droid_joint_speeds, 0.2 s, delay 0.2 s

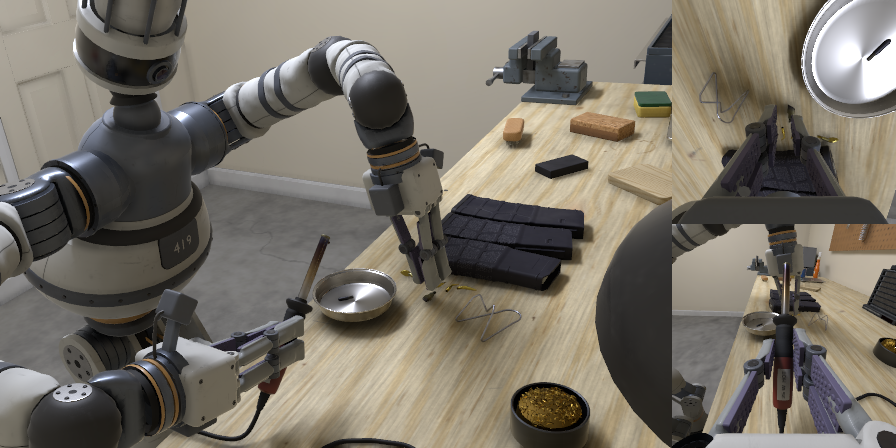R joints 113 68 84 73 -10 -77 87, 470 -261 88, 14 97 -22, 99 -13 8, 20. L joints 134 -1 73 58 -71 -84 -44, 525 -8 45, 23 3 -97, -96 16 -22, 16. Torso joints 401. Camera 853 -731 499, -48 76 -43, 86 50 -9

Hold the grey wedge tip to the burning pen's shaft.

[0.00, 0.00, 0.00, 0.01, 0.00, 0.01, 0.01, 1.00, -0.19, -0.35, 0.01, -0.86, 0.09, -0.30, -0.57, 0.87, 0.000]
